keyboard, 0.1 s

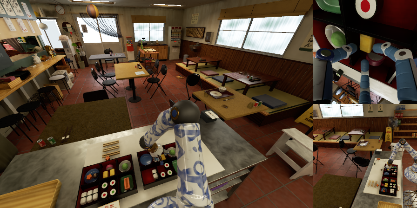R 36 740 494, 36 88 30, -93 32 18, 34, tips 0 -26 147, 22 13 146, -21 12 146. Base. Camera 1598, 0 55 84, 100 0 0

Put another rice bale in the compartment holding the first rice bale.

> r14
